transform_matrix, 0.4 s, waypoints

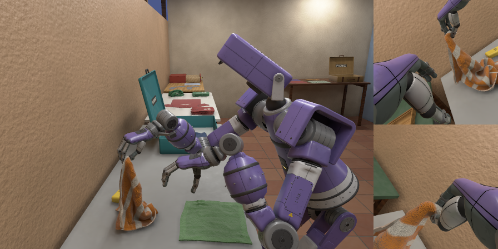R 645 -77 271, 43 9 -90, 83 35 44, 0, tips 15 46 121, 19 60 126, 4 57 124, -13 53 122. L 470 96 242, 33 -9 -94, -91 24 -34, 80, tips 15 1 125, 21 -94 126, 4 -94 125, -12 -95 122. Base. Camera 583 890 683, -17 -95 -28, -98 18 -2
right matrix: -0.351 0.830 0.433 0.645 0.933 0.348 0.090 -0.077 -0.076 0.436 -0.897 0.271; gripper: 0.000; thumb: 0.015 0.046 0.121; index: 0.019 0.060 0.126; middle: 0.004 0.057 0.124; ring: -0.013 0.053 0.122
left matrix: -0.254 -0.908 0.332 0.470 -0.967 0.239 -0.086 0.096 -0.001 -0.343 -0.939 0.242; gripper: 0.080; thumb: 0.015 0.001 0.125; index: 0.021 -0.094 0.126; middle: 0.004 -0.094 0.125; ring: -0.012 -0.095 0.122
base: 0.000 0.000 0.000

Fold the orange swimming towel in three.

right matrix: -0.305 0.812 0.498 0.632 0.950 0.300 0.093 -0.081 -0.074 0.501 -0.862 0.320; thumb: 0.019 0.069 0.109; index: 0.020 0.038 0.116; middle: 0.005 0.049 0.120; ring: -0.013 0.054 0.122
left index: 0.021 -0.095 0.126; middle: 0.004 -0.095 0.125
